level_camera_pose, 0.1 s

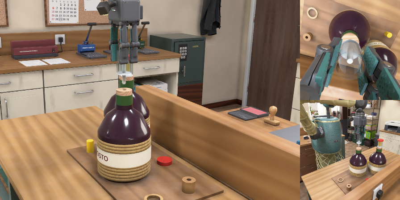R -66 166 1001, 0 100 1, -54 0 84, 36. Camera 516, 1 28 96, 100 -2 0
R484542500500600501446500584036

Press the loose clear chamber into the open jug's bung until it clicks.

R483544500500600500446500584000
